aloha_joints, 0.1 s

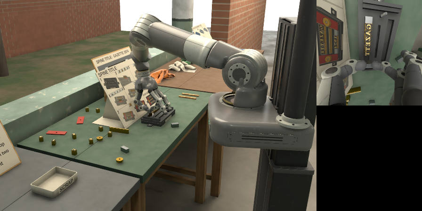R joints 23 72 -52 72 25 83 96, 437 -496 858, -17 10 -98, -94 29 19, 11, tips 0 -19 157, 30 96 176, 0 15 160, -30 98 175. Torso joints 816. Base. Camera 214 1041 1462, 11 -93 -35, -99 -12 0
[0.404, 1.265, -0.905, 1.257, 0.441, 1.443, 1.682, 0.07, 0.000, -0.019, 0.157, 0.030, 0.096, 0.176, 0.000, 0.015, 0.160, -0.030, 0.098, 0.175, 0.816, 0.000, 0.000, 0.000]

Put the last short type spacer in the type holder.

[0.401, 1.267, -0.907, 1.263, 0.451, 1.434, 1.691, 0.00, 0.000, -0.014, 0.155, 0.030, 0.095, 0.176, 0.000, 0.006, 0.155, -0.030, 0.098, 0.176, 0.816, 0.000, 0.000, 0.000]
